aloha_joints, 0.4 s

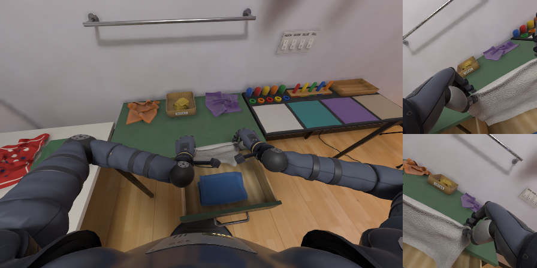R joints 49 62 -83 132 -3 -56 88, 478 -159 945, 35 19 -92, 92 13 38, 1, tips 18 36 124, 21 51 126, 7 51 127, -13 47 122, -27 49 109. L joints 62 27 -102 129 -3 -102 109, 446 38 945, 39 -8 -92, -92 -13 -38, 2, tips 18 -33 124, 22 -51 126, 2 -48 126, -12 -47 122, -28 -49 109. Torso joints 752. Base. Head 0 52. Camera 125 -1 1457, 62 0 -79, 0 -100 0
[1.086, 0.476, -1.780, 2.245, -0.053, -1.783, 1.905, 0.02, 0.018, -0.033, 0.124, 0.022, -0.051, 0.126, 0.002, -0.048, 0.126, -0.012, -0.047, 0.122, -0.028, -0.049, 0.109, 0.861, 1.083, -1.452, 2.297, -0.057, -0.971, 1.543, 0.01, 0.018, 0.036, 0.124, 0.021, 0.051, 0.126, 0.007, 0.051, 0.127, -0.013, 0.047, 0.122, -0.027, 0.049, 0.109, 0.752, 0.000, 0.000, 0.000, -0.001, 0.907]

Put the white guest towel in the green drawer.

[0.985, 0.310, -1.934, 2.097, -0.295, -1.880, 1.988, 0.00, 0.019, -0.065, 0.108, 0.019, -0.029, 0.115, 0.005, -0.037, 0.120, -0.012, -0.048, 0.122, -0.028, -0.049, 0.109, 0.630, 1.178, -1.457, 2.235, -0.534, -0.844, 1.817, 0.00, 0.020, 0.070, 0.107, 0.019, 0.031, 0.116, 0.005, 0.038, 0.120, -0.013, 0.048, 0.121, -0.028, 0.050, 0.109, 0.752, 0.000, 0.000, 0.000, 0.001, 0.907]
